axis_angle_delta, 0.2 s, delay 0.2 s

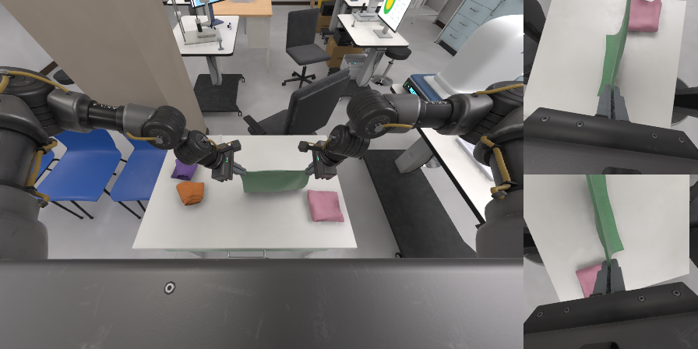R 462 -171 1020, 20 21 -96, 98 0 21, 3. L 462 69 1018, 18 -53 -83, -98 0 -21, 3. Base. Camera 119 0 1543, 53 0 -85, 0 -100 0

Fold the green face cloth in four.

right position: -4.2 0.0 -2.3; rotation: 0.01 1.00 -0.05 3.3; gripper: 0.0
left position: -4.3 0.0 -2.2; rotation: 0.26 0.97 -0.01 3.6; gripper: 0.0
base: 0.0 0.0 0.0
